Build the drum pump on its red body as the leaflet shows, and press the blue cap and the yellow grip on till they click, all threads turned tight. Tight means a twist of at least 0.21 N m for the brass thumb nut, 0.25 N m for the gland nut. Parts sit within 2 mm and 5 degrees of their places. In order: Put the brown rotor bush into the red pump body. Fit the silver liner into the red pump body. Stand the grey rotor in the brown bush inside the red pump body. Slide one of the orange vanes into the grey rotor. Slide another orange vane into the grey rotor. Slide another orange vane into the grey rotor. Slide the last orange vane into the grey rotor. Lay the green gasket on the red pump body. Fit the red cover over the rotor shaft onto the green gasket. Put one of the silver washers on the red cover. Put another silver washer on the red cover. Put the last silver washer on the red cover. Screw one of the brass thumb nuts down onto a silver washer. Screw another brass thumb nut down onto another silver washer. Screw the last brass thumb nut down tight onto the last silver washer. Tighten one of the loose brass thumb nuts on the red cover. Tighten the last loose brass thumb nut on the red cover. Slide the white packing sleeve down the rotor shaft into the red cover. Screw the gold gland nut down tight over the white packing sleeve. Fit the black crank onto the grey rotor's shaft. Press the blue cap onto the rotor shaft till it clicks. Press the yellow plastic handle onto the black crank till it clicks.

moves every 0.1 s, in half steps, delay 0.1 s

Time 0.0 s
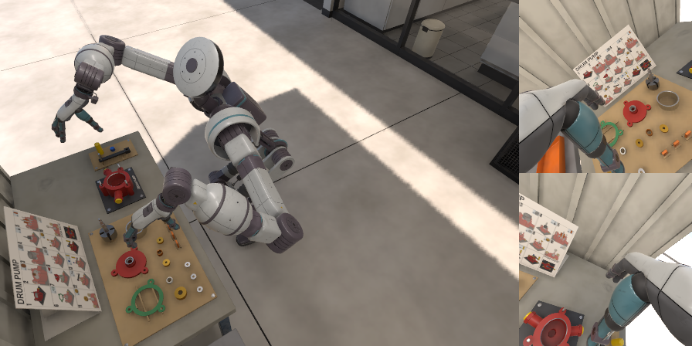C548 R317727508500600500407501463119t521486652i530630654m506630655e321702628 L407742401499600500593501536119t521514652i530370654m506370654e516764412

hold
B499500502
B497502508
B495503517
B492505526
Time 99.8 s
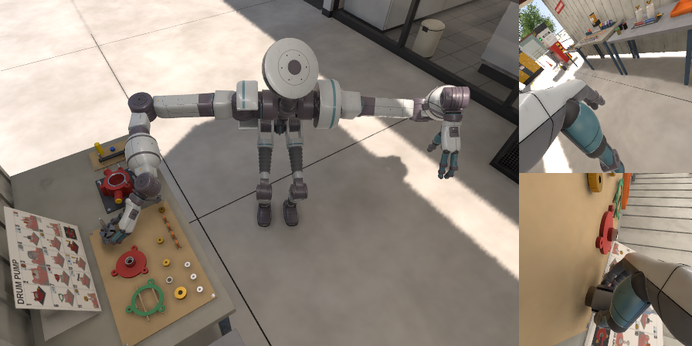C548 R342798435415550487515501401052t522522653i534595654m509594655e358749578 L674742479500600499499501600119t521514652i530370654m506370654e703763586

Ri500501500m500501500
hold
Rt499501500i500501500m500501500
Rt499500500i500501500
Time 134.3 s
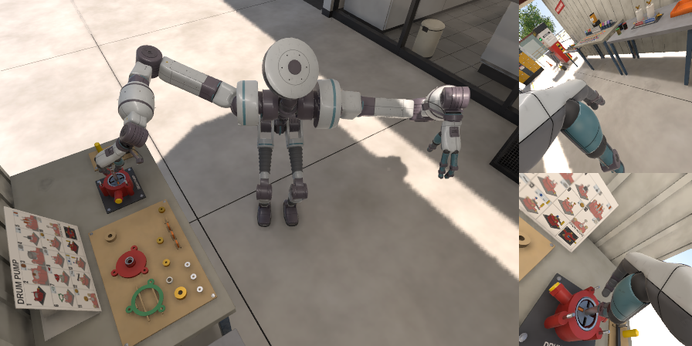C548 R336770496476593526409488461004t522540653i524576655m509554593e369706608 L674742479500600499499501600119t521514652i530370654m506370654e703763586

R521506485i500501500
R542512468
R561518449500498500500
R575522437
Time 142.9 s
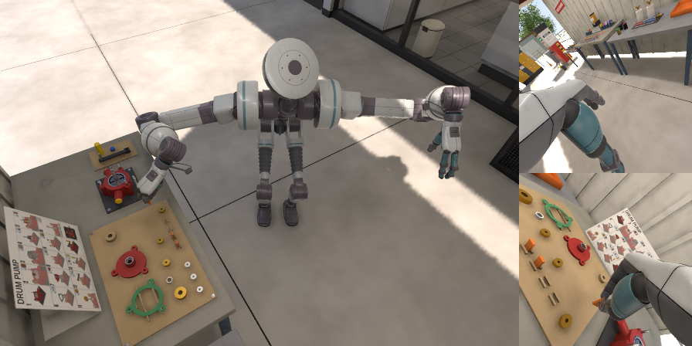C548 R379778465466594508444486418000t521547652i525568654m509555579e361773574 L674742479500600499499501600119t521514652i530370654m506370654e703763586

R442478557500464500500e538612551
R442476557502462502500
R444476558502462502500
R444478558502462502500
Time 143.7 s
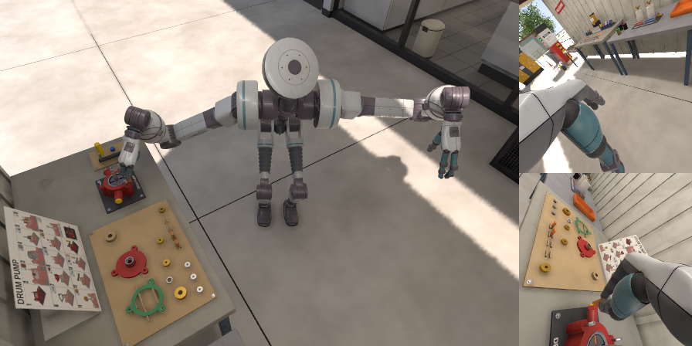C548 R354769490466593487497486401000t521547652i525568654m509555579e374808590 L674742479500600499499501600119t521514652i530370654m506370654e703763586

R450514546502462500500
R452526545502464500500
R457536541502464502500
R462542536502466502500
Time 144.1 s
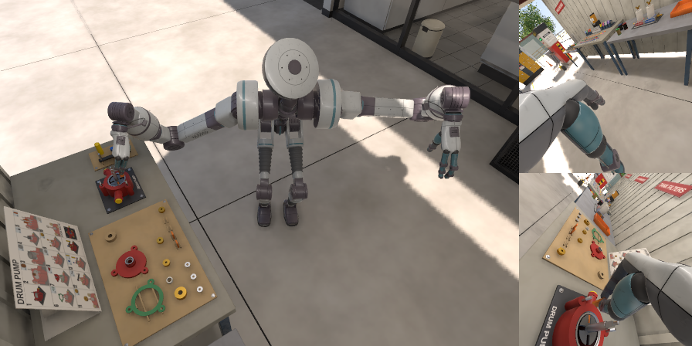C548 R344773500470593478526486404000t521547652i525568654m509555579e378813594 L674742479500600499499501600119t521514652i530370654m506370654e703763586

R469540527502472500500e507502532
R481532519502480500500e501490541
Re498490524
R498502502
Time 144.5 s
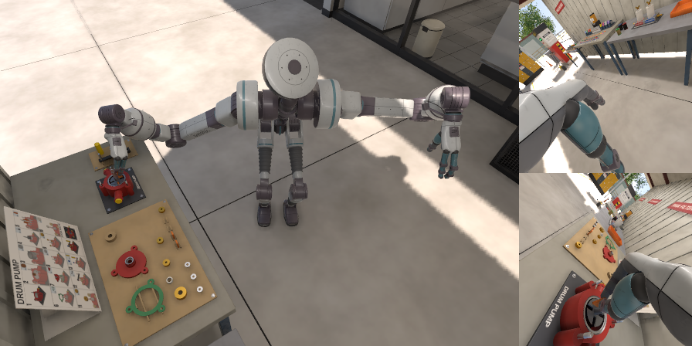C548 R338781505474593473543486411000t521547652i525568654m509555579e380815600 L674742479500600499499501600119t521514652i530370654m506370654e703763586

R500500498
hold
R502502502
R501504506502506498500
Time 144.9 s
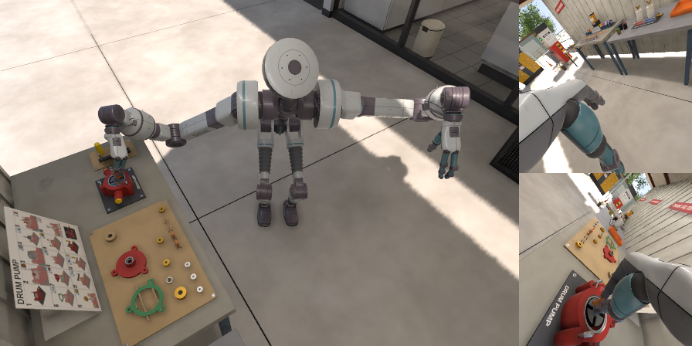C548 R338781505474593473543487411000t521547652i525568654m509555579e380814600 L674742479500600499499501600119t521514652i530370654m506370654e703763586

R501506506505508497500
R501504504504504499500
R500500500502502500500t503513496m500501500
hold
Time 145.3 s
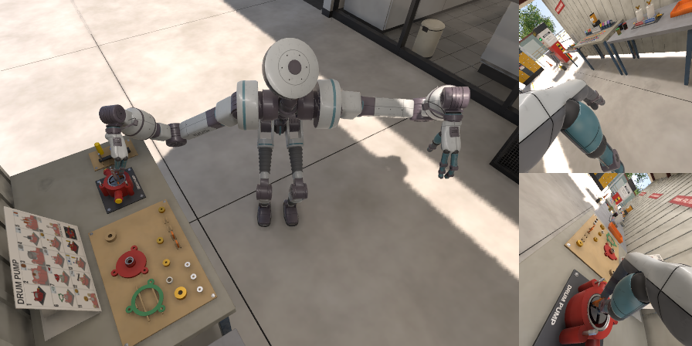C548 R339782506474594477540489409000t521547652i525568654m509555579e380814601 L674742479500600499499501600119t521514652i530370654m506370654e703763586

hold
R502502500
R502504502496502501500
R500508502
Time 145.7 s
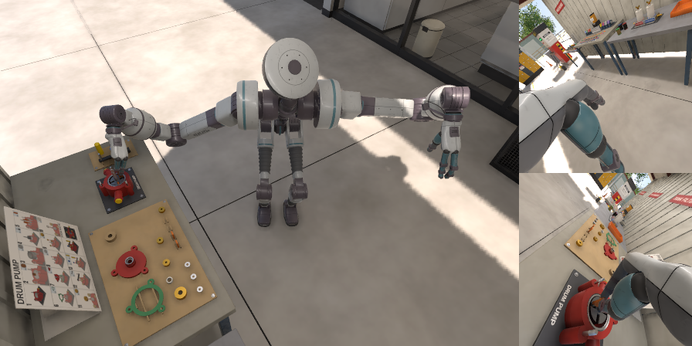C548 R339782506474594477539488409000t522547652i525568654m509556579e380814601 L674742479500600499499501600119t521514652i530370654m506370654e703763586

R500508500498502500500
R500506500
R500506500
R500506500
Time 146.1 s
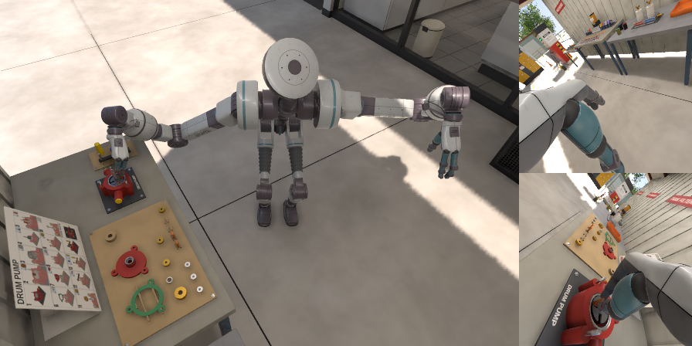C548 R339783506473593475538487408000t522547652i525568654m509556579e382817602 L674742479500600499499501600119t521514652i530370654m506370654e703763586

R500508500
R500508500
R498508500
R498510500
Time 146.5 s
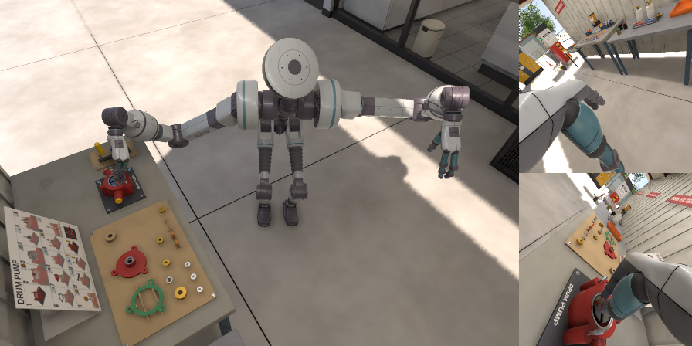C548 R339785506473593475538487408000t522547652i525568654m509556579e383818602 L674742479500600499499501600119t521514652i530370654m506370654e703763586

R498510500
R498508500
R498508498
R498508498
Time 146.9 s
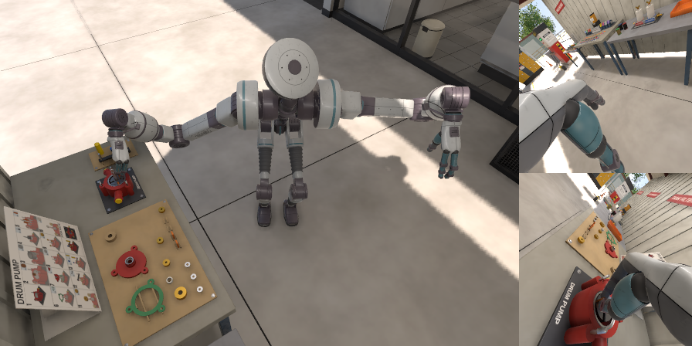C548 R338787506473593475538487408000t522547652i525568654m509556579e384818603 L674742479500600499499501600119t521514652i530370654m506370654e703763586

R500506500
hold
R500500500
hold
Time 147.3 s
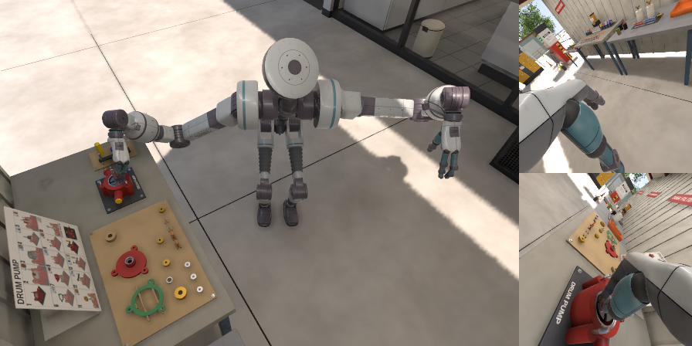C548 R338788506473593475538487408000t521547652i525568654m509556579e384819603 L674742479500600499499501600119t521514652i530370654m506370654e703763586

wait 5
Rt502506498i501494498
Rt499500500i500499500
Rt500499500i500501500
hold
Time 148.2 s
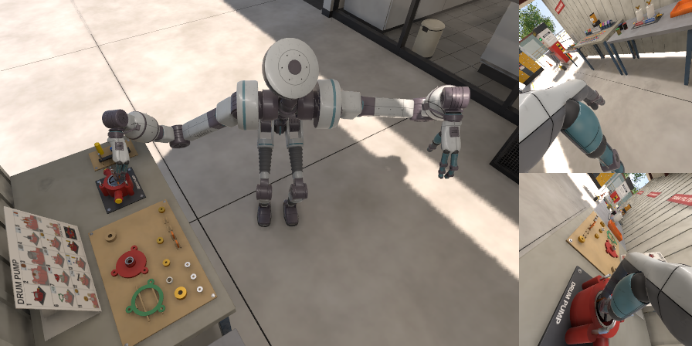C548 R338788506473593475538487408000t521546653i525569655m509556579e384819603 L674742479500600499499501600119t521514652i530370654m506370654e703763586

Rt501499500i500501500
R500498500
R500484500t501496500i500504500
R500466500t500495500i499504499
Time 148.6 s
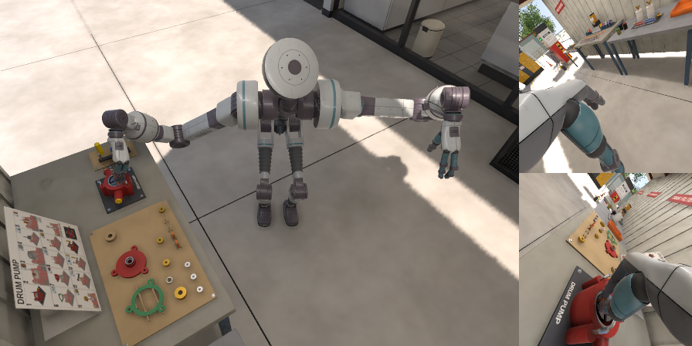C548 R338787506473593475538487408000t521545653i524570655m509556579e384819603 L674742479500600499499501600119t521514652i530370654m506370654e703763586

R500448500t500497500m500500501
R500438500i500503500m500498505
R500444500i500502501m500496507
R502458500t500499501m500500507
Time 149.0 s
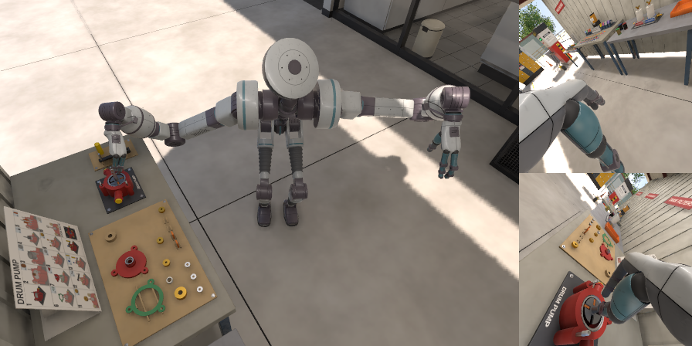C548 R338776506473593475538487409003t521541653i524574654m509555582e379813600 L674742479500600499499501600119t521514652i530370654m506370654e703763586

R500478500m500500504
Rt500499500m500500503
R500500500m500500503
Ri500501500
R503500496500502500500m500500503
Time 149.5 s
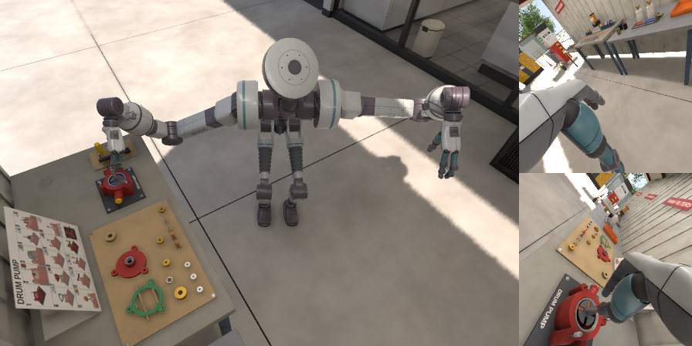C548 R338772506473593475538487408004t521540653i524575655m509553588e377809599 L674742479500600499499501600119t521514652i530370654m506370654e703763586

R515504484498510498500m500501504
R530508468499518496500
R544510455497526493500
R554512446497532491500
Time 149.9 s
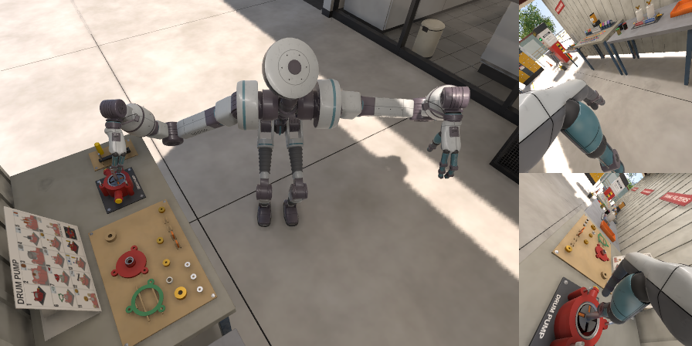C548 R341773503473593477531486406005t521540653i524576655m509554592e377810599 L674742479500600499499501600119t521514652i530370654m506370654e703763586

R556512444497536491500
R554512442495536491500
R554512442495534491500
R554512444495534491500
